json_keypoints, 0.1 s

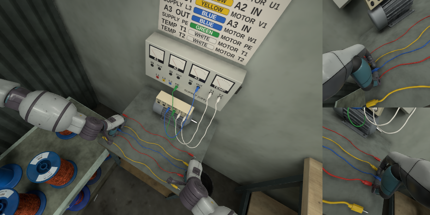R 569 -229 1, 1 0 -100, 100 -2 1, 7, tips 24 38 133, 26 77 135, 8 55 93. L 574 228 -1, 0 0 -100, -100 2 0, 6, tips 24 -39 133, 26 -77 135, 9 -54 93. Base. Camera 336 -116 879, 49 20 -85, 49 -87 8
{"right": {"points": [568.0, -229.6, 120.7, 555.9, -229.1, 0.5, 583.1, -229.5, 0.9], "thumb": [23.9, 38.4, 133.2], "index": [26.3, 77.3, 135.1], "middle": [8.3, 54.6, 92.5]}, "left": {"points": [573.2, 228.5, 119.2, 560.5, 228.7, -0.8, 587.0, 228.3, -0.7], "thumb": [24.1, -39.0, 133.4], "index": [26.3, -77.3, 135.1], "middle": [8.8, -54.4, 93.0]}, "base": [0.0, 0.0, 0.000]}

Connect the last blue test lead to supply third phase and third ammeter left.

{"right": {"points": [569.7, -229.4, 117.7, 560.3, -229.2, -2.4, 580.3, -229.5, -2.3], "thumb": [23.8, 42.8, 133.2], "index": [26.3, 72.6, 135.1], "middle": [8.5, 55.0, 92.1]}, "left": {"points": [574.5, 229.4, 117.2, 564.7, 229.7, -2.8, 584.7, 229.4, -2.8], "thumb": [24.1, -43.9, 133.4], "index": [27.3, -72.2, 135.6], "middle": [8.8, -54.4, 93.2]}}
